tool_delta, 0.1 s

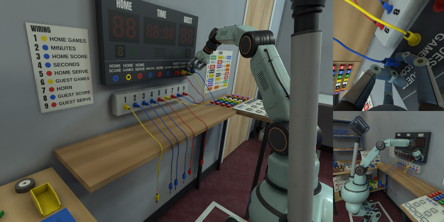R 179 130 1223, -41 83 38, -62 -56 55, 39, tips 0 29 102, 23 13 146, -23 13 146. Base. Camera 1262, 1 32 95, 100 -5 0

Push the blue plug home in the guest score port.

R500492494504500500500t500500500i500500500m500500500 B500500500
